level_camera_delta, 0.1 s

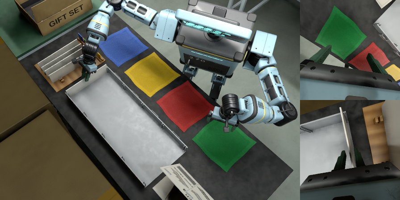R -385 1397 954, -31 91 -28, -66 1 75, 26. L 340 1272 588, 0 100 0, -93 0 36, 110. Base. Camera 1479, 0 87 50, 100 0 0

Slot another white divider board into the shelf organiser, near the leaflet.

R496476505500500500500 L500500500 B500500500
